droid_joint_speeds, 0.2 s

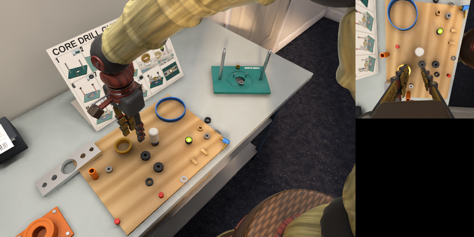R joints -12 15 15 102 -1 48 96, 561 105 118, 0 -2 -100, -99 -11 1, 37. Torso joints 128. Camera 170 294 700, 46 -42 -78, -69 -72 -1

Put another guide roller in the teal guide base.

[-0.38, 0.20, 0.00, -0.21, 0.05, 0.02, 0.80, 0.72, 0.000]
